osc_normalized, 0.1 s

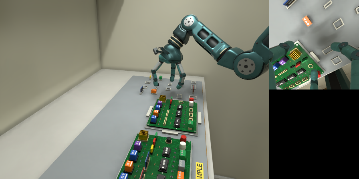R 422 -284 86, 0 0 -100, -99 -15 0, 89, tips 0 -58 152, 44 25 152, -44 25 152. Base. Camera 560 524 388, 1 -92 -38, -100 -1 0

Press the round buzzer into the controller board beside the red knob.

[0.022, -0.084, -0.010, 0.003, -0.005, -0.025, 0.04, 0.000, 0.015, 0.001, -0.016, -0.009, 0.001, 0.016, -0.009, 0.001, 0.000, 0.000, 0.000]
